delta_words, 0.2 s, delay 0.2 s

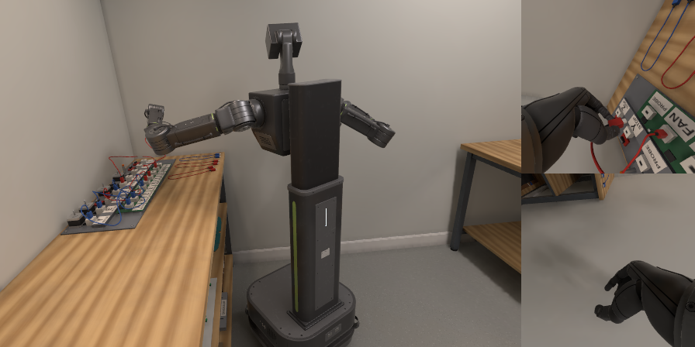R 341 389 1758, 14 68 72, -95 -12 30, 17, tips 13 19 104, 13 60 105, 5 36 62, -8 34 55, -18 33 50. L -560 364 1493, -43 90 1, 10 6 -99, 4, tips 14 -28 104, 13 -49 106, 6 -38 53, -8 -36 47, -18 -35 43. Base. Camera 526, -2 36 93, 100 6 0

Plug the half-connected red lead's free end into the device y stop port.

R right 0 tipaway 0 close 1t500500500i500500500m500500500r500500500l501500499 L left 93 down 47 away 38 tipnear 2 cw 2 tipleft 17 close 4t501490497i502510497r500500500l500500501 B500500500
